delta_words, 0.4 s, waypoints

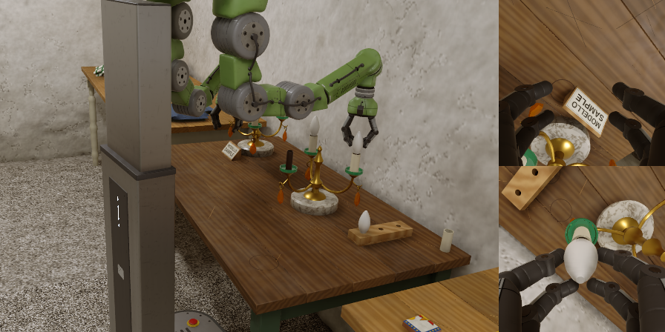R 379 469 1558, 0 100 0, -96 0 29, 29, tips 18 -23 146, 18 22 146, -18 13 143, -18 -12 143. L -63 562 1984, 0 100 0, -93 0 37, 63, tips 19 40 147, 18 -39 146, -18 -40 147, -18 40 146. Base. Camera 722, 2 34 94, 100 -5 0

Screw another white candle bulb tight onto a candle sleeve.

R right 10 near 9 cw 45 close 15t500507498i500489497m500500500r500500500 L right 0 open 1t500499500i500500500m500500500r500500500 B500500500
